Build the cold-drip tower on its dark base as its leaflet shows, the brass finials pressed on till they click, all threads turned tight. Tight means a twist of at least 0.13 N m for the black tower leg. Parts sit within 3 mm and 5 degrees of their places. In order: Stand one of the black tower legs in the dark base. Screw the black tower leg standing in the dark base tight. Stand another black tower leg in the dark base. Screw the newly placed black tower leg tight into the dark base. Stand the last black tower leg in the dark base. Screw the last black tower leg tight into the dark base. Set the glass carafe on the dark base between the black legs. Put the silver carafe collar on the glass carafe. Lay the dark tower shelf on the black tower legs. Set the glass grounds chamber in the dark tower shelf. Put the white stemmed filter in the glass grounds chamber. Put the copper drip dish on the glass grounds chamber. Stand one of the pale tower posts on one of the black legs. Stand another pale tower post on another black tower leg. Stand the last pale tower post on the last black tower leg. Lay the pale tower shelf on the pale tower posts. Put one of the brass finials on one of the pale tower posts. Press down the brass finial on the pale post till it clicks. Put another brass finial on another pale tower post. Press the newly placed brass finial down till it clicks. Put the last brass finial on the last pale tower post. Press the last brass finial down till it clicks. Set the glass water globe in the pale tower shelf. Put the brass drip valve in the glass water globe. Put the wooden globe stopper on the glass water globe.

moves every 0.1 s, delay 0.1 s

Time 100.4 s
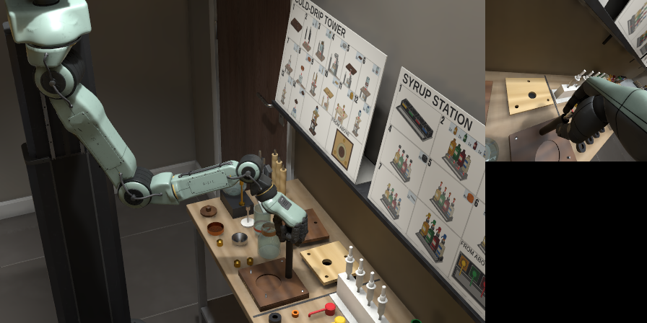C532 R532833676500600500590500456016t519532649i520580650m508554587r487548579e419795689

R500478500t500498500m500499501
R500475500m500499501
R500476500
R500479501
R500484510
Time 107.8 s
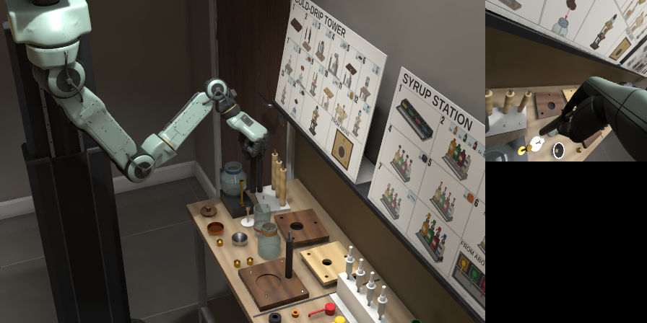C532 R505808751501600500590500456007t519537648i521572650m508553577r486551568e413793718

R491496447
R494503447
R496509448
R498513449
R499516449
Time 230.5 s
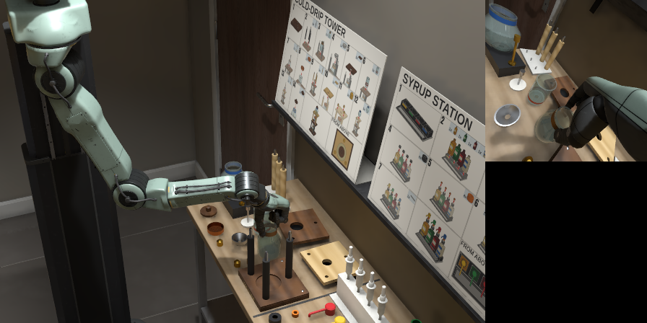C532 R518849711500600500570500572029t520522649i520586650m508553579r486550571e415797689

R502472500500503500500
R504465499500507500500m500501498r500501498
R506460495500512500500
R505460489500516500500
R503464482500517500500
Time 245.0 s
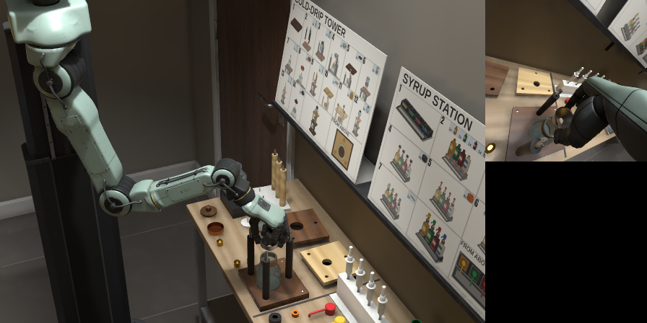C532 R516831669500600500597500475030t520522649i519589650m508554576r486551568e405800686

R500507500
R500502500500499500500
hold
hold
hold
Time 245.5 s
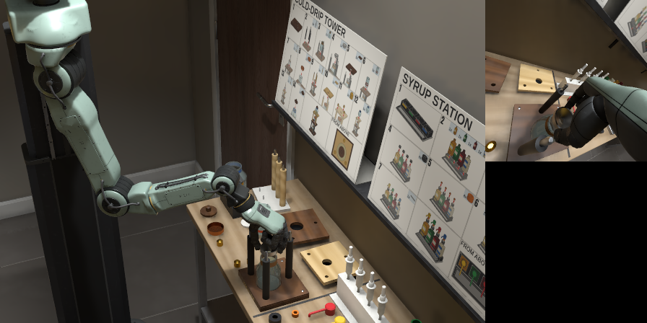C532 R516835669500600500597500476030t520522649i519589650m508554576r486551568e404800686

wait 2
R499503500
R499507500
R499509500
R500508500
R500507500
R500507500
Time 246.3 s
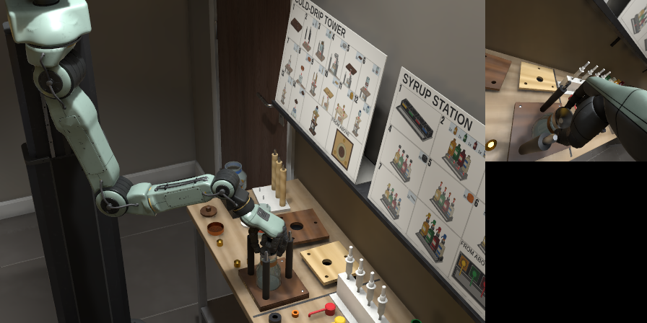C532 R516839669500600500597500476030t520522649i519589650m508554576r486551568e403801686

Rt499511498
hold
hold
hold
hold
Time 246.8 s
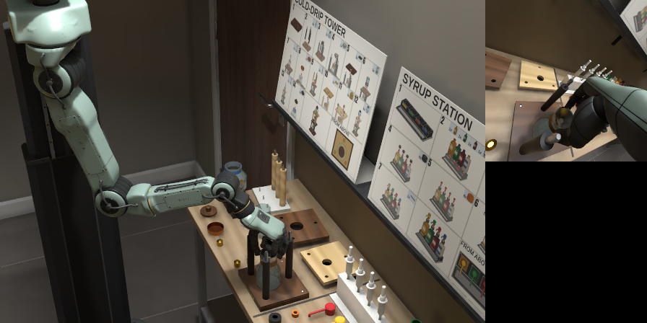C532 R516840669500600500597500476030t519522648i519589650m508554576r486551568e403801686

Rt501505499i501495499
Rt501500500i500499500
Rt500499500i500501500
hold
Rt499499500i500501500
Ri500501500
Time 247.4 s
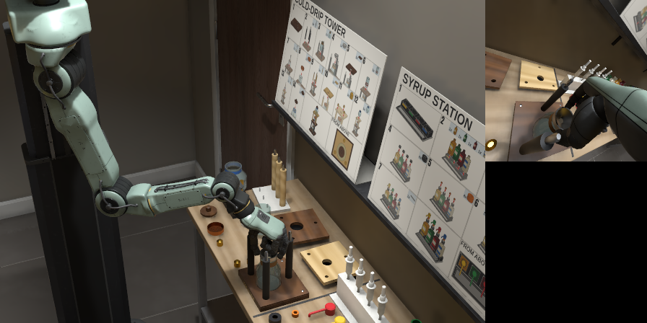C532 R516840669500600500597500476033t519521649i519590650m508554576r486551568e403801686

Rt500495500i500505500m500500501r500500501
Ri500506500m500499506r500498505
Rt501496500m500500507r500499506
Rt501499500i500502500m500500507r500499506
Rm500500507r500499506
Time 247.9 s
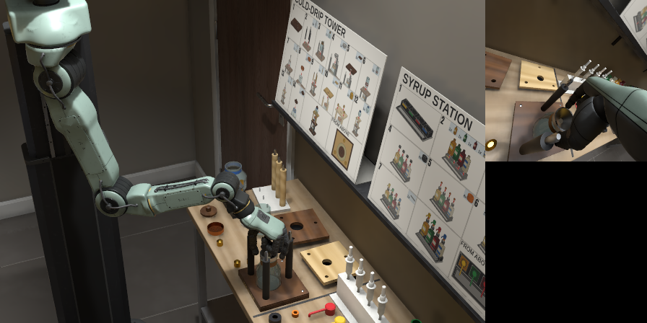C532 R516840669500600500597500476040t519516649i519596650m508554582r486550573e403801686

Rm500499506r500499506
Rm500499505r500499504
hold
Rr500500501
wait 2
R500494500
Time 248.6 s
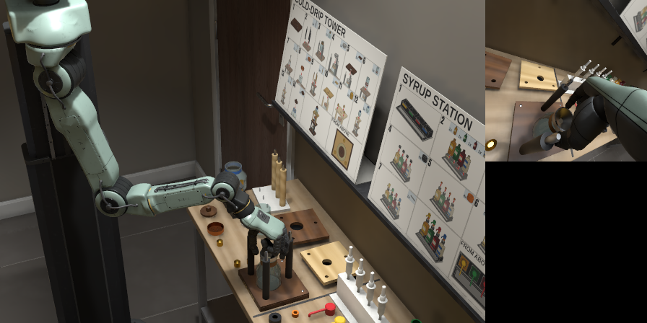C532 R516840669500600500597500476040t520516649i519596650m508553589r486549579e403801686

R500487500
R500481500
R500479500
R500483500
R500489500
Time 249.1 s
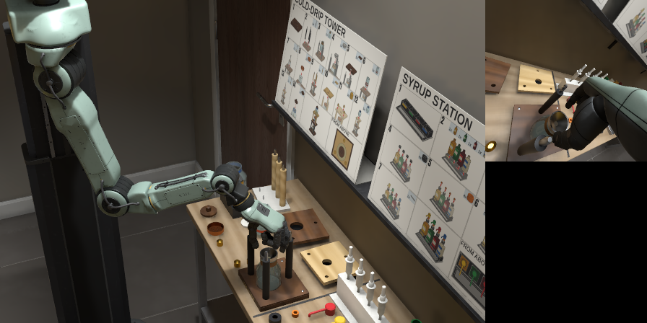C532 R516833669500600500597499476040t520516649i519596650m508553589r486549580e404800686

R500495500
hold
hold
hold
Rt500493501i500510499m500501506r500500501
Rt500475499i502526494m498514526r499501515
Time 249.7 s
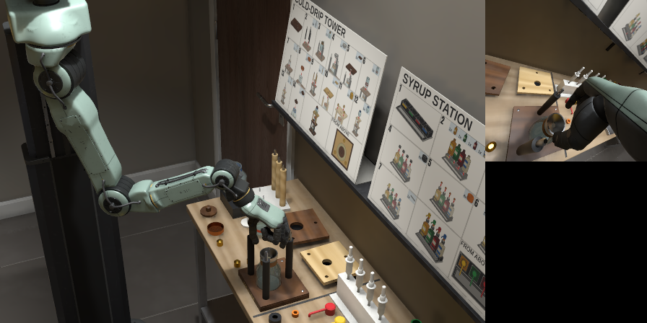C532 R516830669500600500597500476040t520516649i519597650m508553589r486549580e405800686

Rt498458491i505544485m497553545r497530547
Rt499454482i508548478m497586535r496582551
Rt499466482m499588511r498602526
Rt498480484i504517488r500572501
Rt501492492i501505496m501523492r501536487
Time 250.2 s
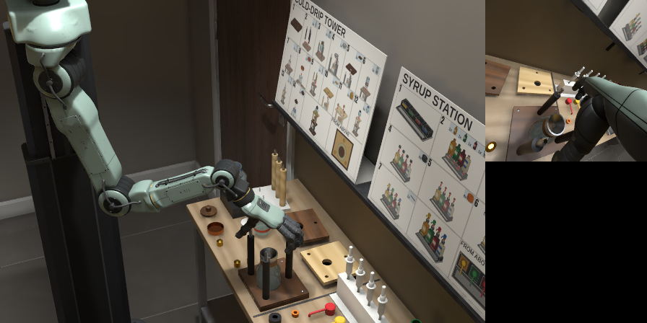C532 R516830669500600500597500476115t518462633i527652629m505642633r483635633e405800686

Rm500507496r501513493
Rt502498498
hold
hold
R501499509t500502501i500498502m500498502r500498502
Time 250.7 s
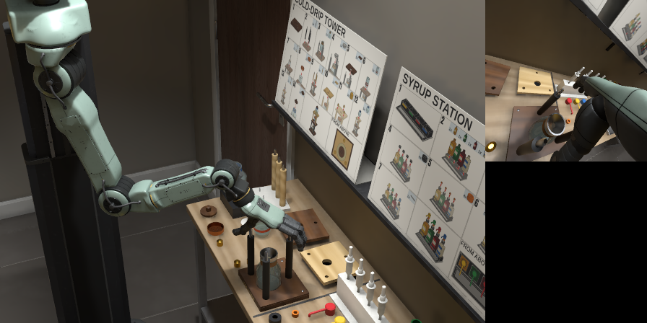C532 R516830669500600500597500476115t519456626i527655626m505656627r484656623e405800686

R503498519500499500500t500506504i500495505m500495505r500494506
R507498532500497500500t500508508i500492508m500492508r500491508
R510499543501496500500t500511509i500492507m500490509r500494505
R512501548501495500500t500503503i500498501m500499500r500495504
R514504549501494500500i500499501m500499500r500499501
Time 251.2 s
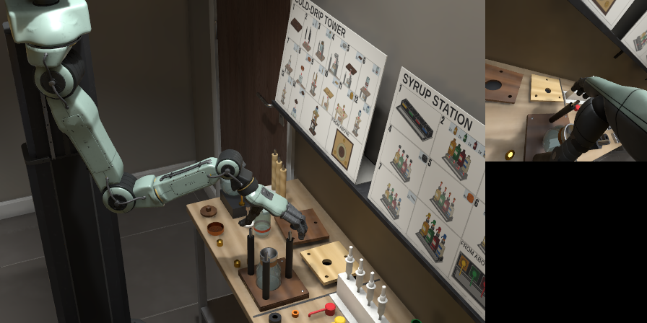C532 R520830685500600500598500480115t519466634i527647634m505647635r484648630e407800689

R518507549501493499500t500501502i500497503m500498502r500496503
R521511547501492499500t500503503
R523516543502490500500i500499501m500501500
R526521539502488500500i500498501m500500499
R528526533502487499500t500498498i500499500m500499501
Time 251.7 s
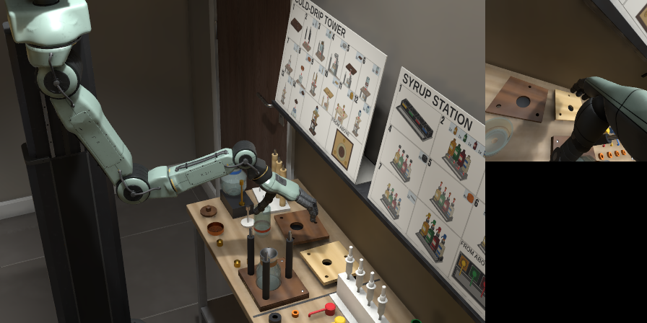C532 R531836711499600501600501496115t519468637i527645636m505646636r484644633e415796696

R528529528502486499500t500500499i500499500m500499500
R525529526501486499500i500498501m500499500
R522527527500487498500t500504503i500497502m500499500
R516523529499490498500t500505504i500496503
R509516530499493498500t500505503i500497502m500499501
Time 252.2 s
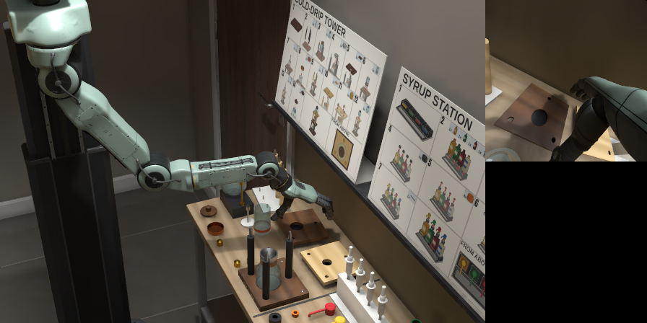C532 R544851728499600502598501522115t519469637i527641638m505645636r484644633e431788700

R503510525499495498500i500498501m500499501
R500508516t500495497i500504498m500500501
R500505508t500495497
hold
hold
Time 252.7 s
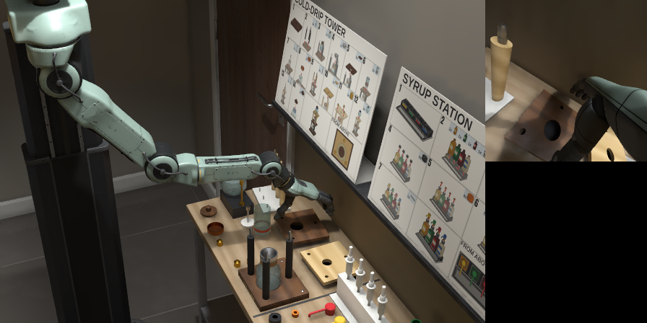C532 R546856738500600500596500528115t520469637i527643638m505644637r484644633e435784705

hold
hold
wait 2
R500508501
R500517503
R500521503
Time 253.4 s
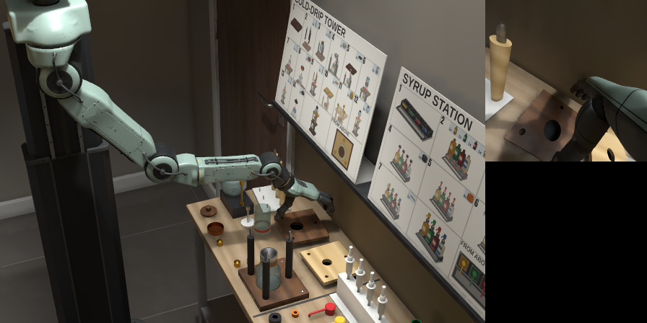C532 R546858738501600500596499527115t519469637i527643637m505644638r484644633e436783705

R500521501
R500518500
R499514500
R500507500
hold
